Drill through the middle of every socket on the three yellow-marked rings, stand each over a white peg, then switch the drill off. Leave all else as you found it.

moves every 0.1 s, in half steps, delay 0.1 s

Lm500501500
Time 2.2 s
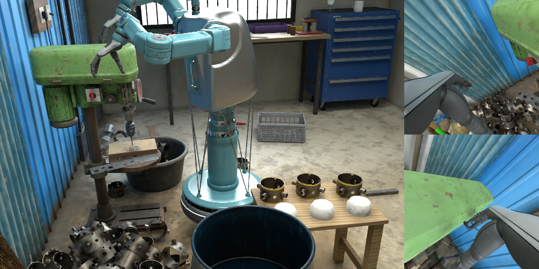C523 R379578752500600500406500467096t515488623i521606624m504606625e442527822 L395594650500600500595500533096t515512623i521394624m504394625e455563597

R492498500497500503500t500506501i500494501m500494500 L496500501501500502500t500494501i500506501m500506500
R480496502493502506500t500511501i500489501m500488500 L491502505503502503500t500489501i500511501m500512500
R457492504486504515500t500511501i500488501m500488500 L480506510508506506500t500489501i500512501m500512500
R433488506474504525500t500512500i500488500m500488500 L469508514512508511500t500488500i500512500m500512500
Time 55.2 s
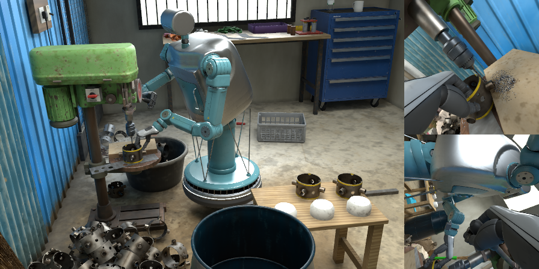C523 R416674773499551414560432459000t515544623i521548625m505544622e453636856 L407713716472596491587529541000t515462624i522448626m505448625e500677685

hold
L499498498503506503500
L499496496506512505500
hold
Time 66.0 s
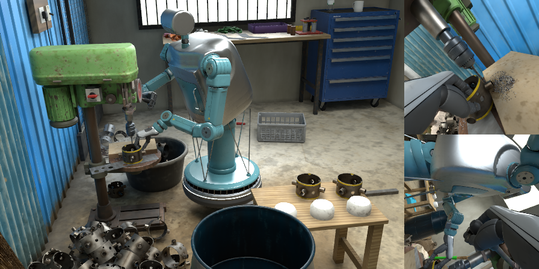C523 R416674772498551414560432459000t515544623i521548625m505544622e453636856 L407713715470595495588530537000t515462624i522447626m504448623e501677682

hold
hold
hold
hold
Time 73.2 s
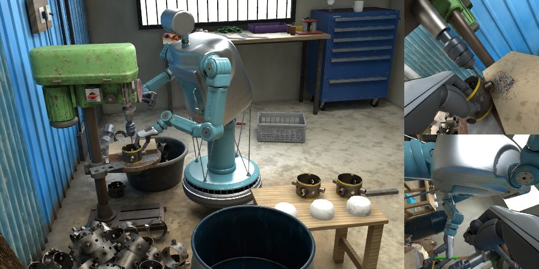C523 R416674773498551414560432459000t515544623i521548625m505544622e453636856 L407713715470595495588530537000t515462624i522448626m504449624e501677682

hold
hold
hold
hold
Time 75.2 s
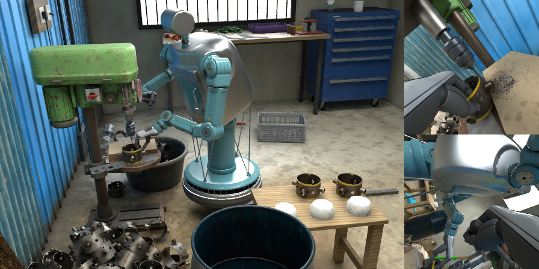C523 R416674773498551414560432459000t515544623i521548625m505544622e453636856 L407713715470595495588530537000t515462624i522448626m504449624e501677682

hold
hold
hold
hold
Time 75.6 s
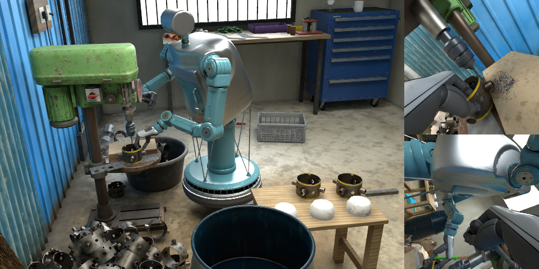C523 R416674773498551414560432459000t515544623i521548625m505544622e453636856 L407713715470595495588530537000t515462624i522448626m504449624e501677682

hold
hold
hold
hold
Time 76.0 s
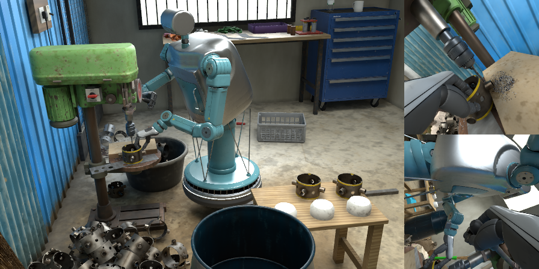C523 R416674773498551414560432459000t515544623i521548625m505544622e453636856 L407713715470595495588530537000t515462624i522448626m504449624e501677682

hold
hold
L501498498500504500500
L501498496500506500500
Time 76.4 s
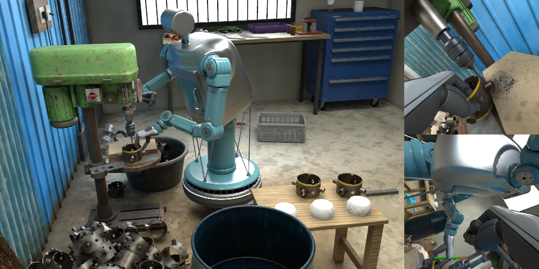C523 R416674773498551414560432459000t515544623i521548625m505544622e453636856 L407713715470595495588530537000t515462624i522448626m504449624e501677682

L500498494500506500500
L500498494500506500500i498507498m500503498
hold
hold
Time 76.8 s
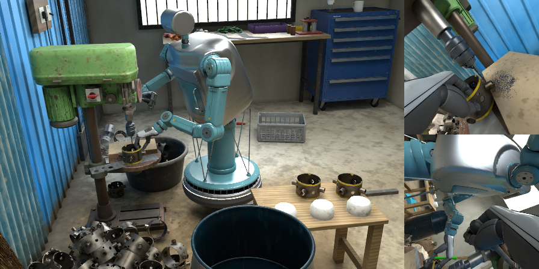C523 R416674773498551414560432459000t515544623i521548625m505544622e453636856 L407713714470595497590529533000t515462624i522448626m504448624e502677679

hold
hold
hold
hold
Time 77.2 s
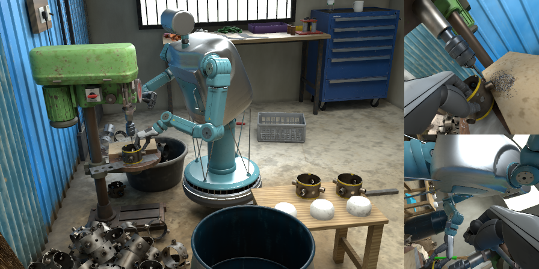C523 R416674773498551414560432459000t515544623i521548625m505544622e453636856 L407713714470595497590529533000t515463624i521448626m504449623e502677679

hold
hold
hold
hold
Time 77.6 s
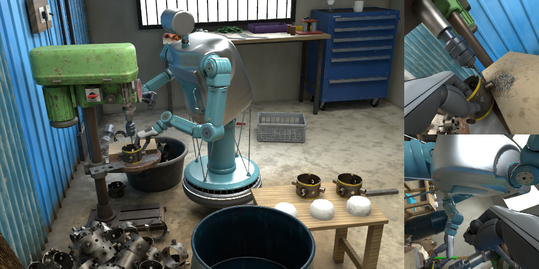C523 R416674773498551414560432459000t515544623i521548625m505544622e453636856 L407713714470595497590529533000t515463624i521448626m504449623e502677679

hold
hold
hold
hold
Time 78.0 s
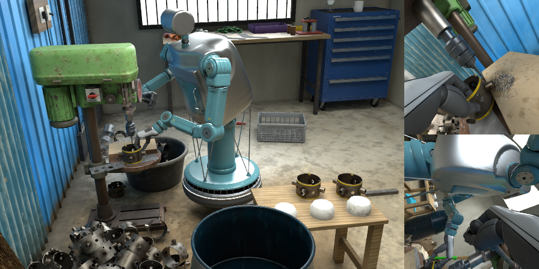C523 R416674773498551414560432459000t515544623i521548625m505544622e453636856 L407713714470595497590529533000t515463624i521448626m504449623e502677679

hold
L498498499
hold
L497498497
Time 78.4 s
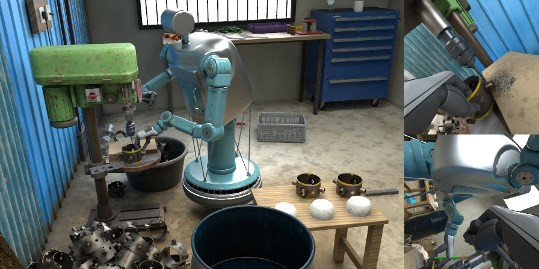C523 R416674773498551414560432459000t515544623i521548625m505544622e453636856 L407713714470595497590529533000t515463624i521448626m504449623e502677679

L498498499
hold
hold
hold
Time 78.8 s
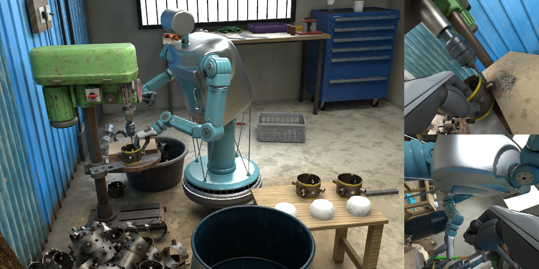C523 R416674773498551414560432459000t515544623i521548625m505544622e453636856 L406713714470595497590529533000t514463624i521448626m504448623e502677678

hold
hold
hold
hold
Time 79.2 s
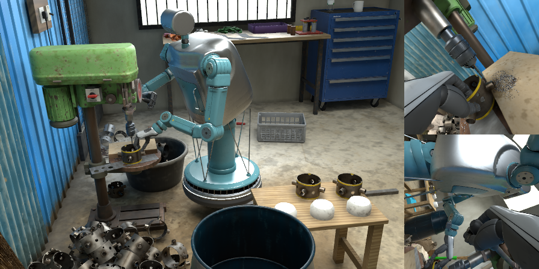C523 R416674773498551414560432459000t515544623i521548625m505544622e453636856 L406713714470595497590529533000t514463624i521448626m504448623e502677678

hold
hold
hold
hold
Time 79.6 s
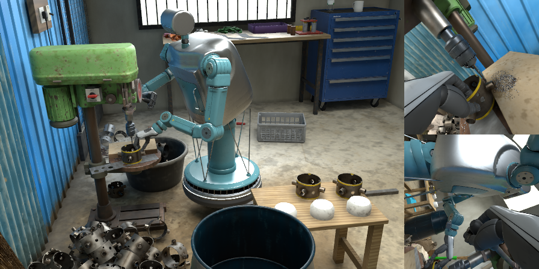C523 R416674773498551414560432459000t515544623i521548625m505544622e453636856 L406713714470595497590529533000t514463624i521448626m504448623e502677678

hold
hold
hold
hold
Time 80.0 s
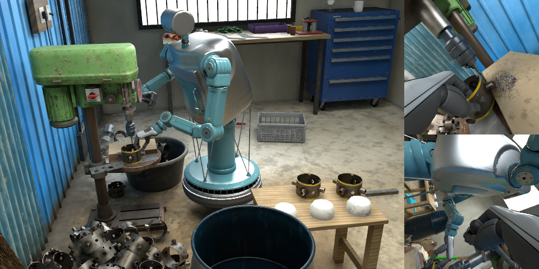C523 R416674773498551414560432459000t515544623i521548625m505544622e453636856 L406713714470595497590529533000t514463624i521448626m504448623e502677678

L498498499
hold
L498498499499502502500
hold
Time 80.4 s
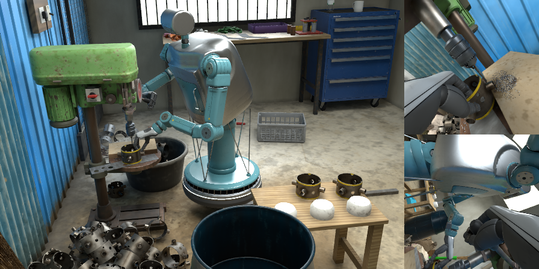C523 R416674773498551414560432459000t515544623i521548625m505544622e453636856 L406713713470595497590529533000t514463624i521448626m504448623e501677678

hold
L500498500500500500500
hold
hold
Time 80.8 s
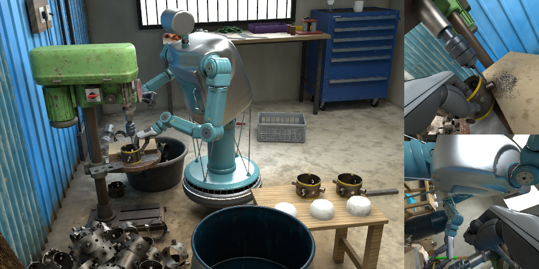C523 R416674773498551414560432459000t515544623i521548625m505544622e453636856 L406713713470595497590530532000t514463624i521448626m504448623e501677678

hold
hold
hold
hold
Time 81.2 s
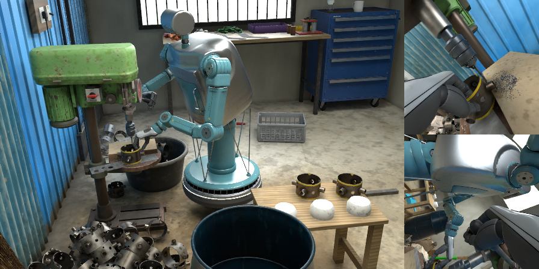C523 R416674773498551414560432459000t515544623i521548625m505544622e453636856 L406713713470595497590530532000t514463624i521448626m504448623e501677678

hold
hold
hold
hold
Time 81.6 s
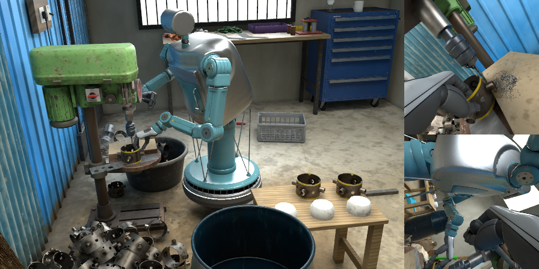C523 R416674773498551414560432459000t515544623i521548625m505544622e453636856 L406713713470595497590530532000t514463624i521448626m504448623e501677678

hold
hold
hold
hold
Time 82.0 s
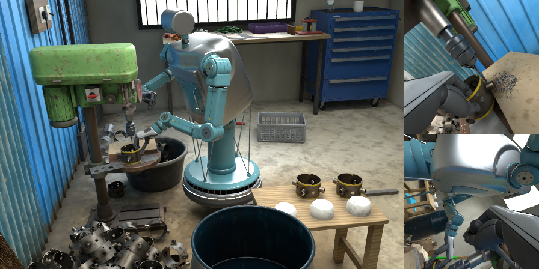C523 R416674773498551414560432459000t515544623i521548625m505544622e453636856 L406713713470595497590530532000t514463624i521448626m504448623e501677678

hold
hold
hold
R481518499499498517500
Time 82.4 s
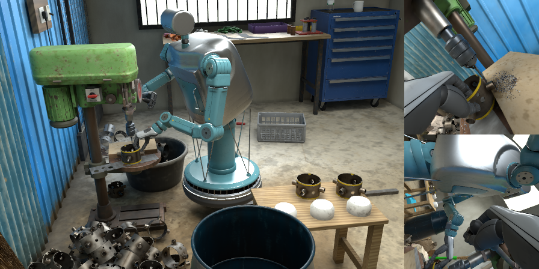C523 R416674773499551414560432459000t515544623i521548625m505544622e453636856 L406713713470595497590530532000t514463624i521448626m504448623e501677678

R465538496500498535500
R453546495501500544500
R448544499501500546500
R450536500501500539500
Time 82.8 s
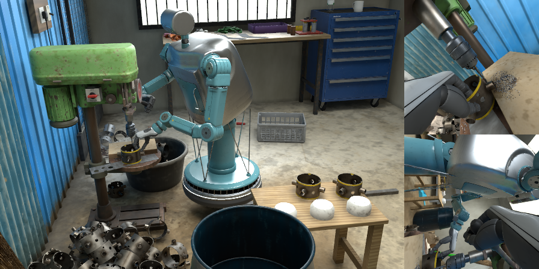C523 R410681772489549414573445459000t515545622i521548625m505544622e450641854 L406713713470595497590530532000t514463624i521448626m504448623e501677678

R458526500501500531500
R471516500501500523500
R480510502500500515500t506534479i496473484
R482508503500500508500
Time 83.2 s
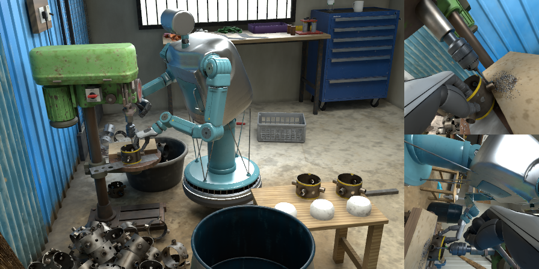C523 R402686772478546414584463459000t515545622i521548625m505544622e447645851 L406713713470595497590530532000t514463624i521448626m504448623e501677678

Ri496473484
R485506505t506532480
hold
hold
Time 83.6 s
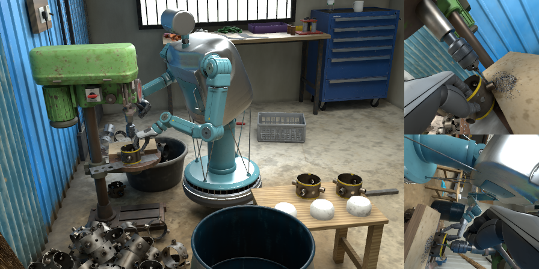C523 R401687771474545414585468458000t514547622i522549625m504545623e448645851 L406713713470595497590530532000t514463624i521448626m504448624e501677678

R487504504499496502500t505528482i496474485m501492495
Rt504522487i497479489m500494497
R487504504t502514492i498485493m500497499
R487504504t502506496i500490496m500499501
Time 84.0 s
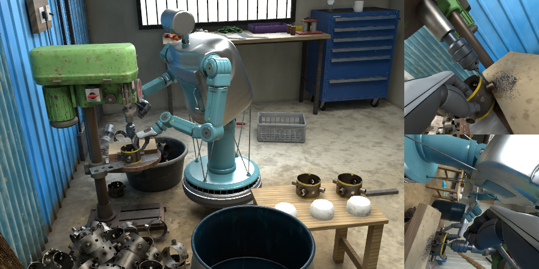C523 R400687771474545415585469457000t514547621i522549625m503545623e448645851 L406713713470595497590530532000t514463624i521448626m504448624e501677678

R487502504498496501500t501498499i502494498m500502502
R487502504t500494500i502497499m500504502
hold
R489504503498496501500i498497499
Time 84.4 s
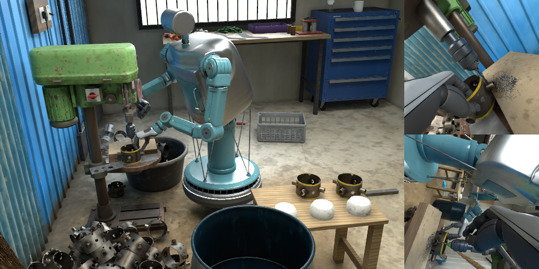C523 R399687771473545415585469458000t515545621i525551626m503546624e447645851 L406713713470595497590530532000t514463624i521448626m504448624e501677678

Ri498495499m500501501
R489504503t500513495i497485494m500495497
Rt503527487i495474488m502490495
R487502506499498502500t504533481i494469483m502487492
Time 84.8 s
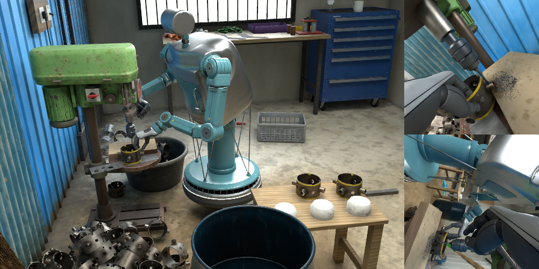C523 R399687771474544414586470458000t514543621i524554627m503548625e447645851 L406713713470595497590530532000t514463624i521448626m504448624e501677678

R487502506t503521488i495478489m502491495
Rt501513493i498482492m500492496
R487504504t499505497i499486495m498495498
Rt498498499i501490496m498498499
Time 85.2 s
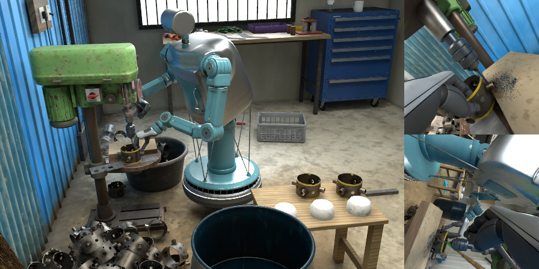C523 R399687771472544415586471457000t515550619i522551626m506548625e448646851 L406713713470595497590530532000t514463624i521448626m504448624e501677678

R487502506500496500500t499490502i501496499m501501501
Rt498489503i496501501m501502501
R487504506498494501500
R487502506498494501500i497494498
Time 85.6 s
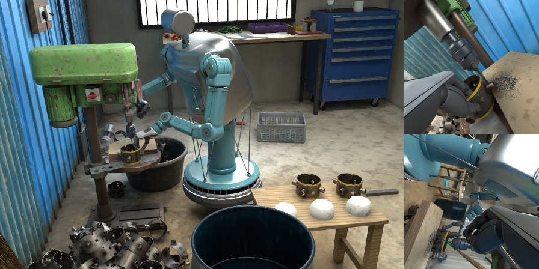C523 R399688771472544415585472457000t515546619i525554627m503547625e448646851 L406713713470595497590530532000t514463624i521448626m504448624e501677678

R487502506t498497501
Rt500513495i496482494m500495497
R487502506t502527486i495473487m501489493
R487502506498496501500t504533480i494469483m502487492
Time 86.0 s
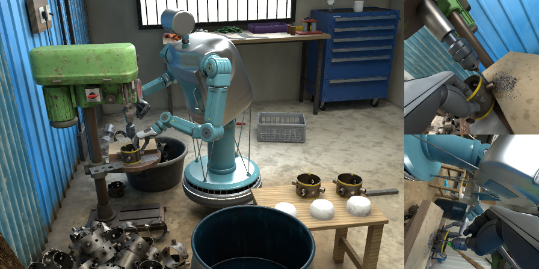C523 R398688771472544415586472457000t513542620i524553627m503548625e447646850 L406713713470595497590530532000t514463624i521448626m504448624e501677678

R485502507t502523487i496479489m500489494
R485502507500494500500t500517490i498484492m497491495
R485502507500494500500t500509495i500490496m496493497
Rt499501498i501494498m495496498
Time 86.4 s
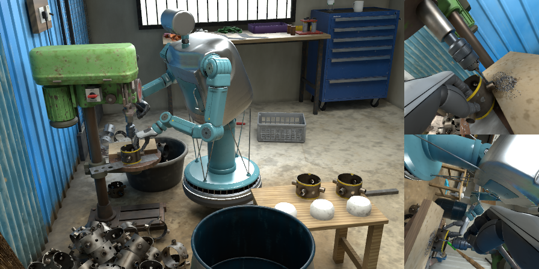C523 R398688771471544415586473457000t513546619i521548625m508550626e447646850 L406713713470595497590530532000t514463624i521448626m504448624e501677678

R485502507498496501500t499493501i501500500m501499500
Rt498492502i498502501
Rm501499500 L500498500
R499498502500496500500t499497501i499499500
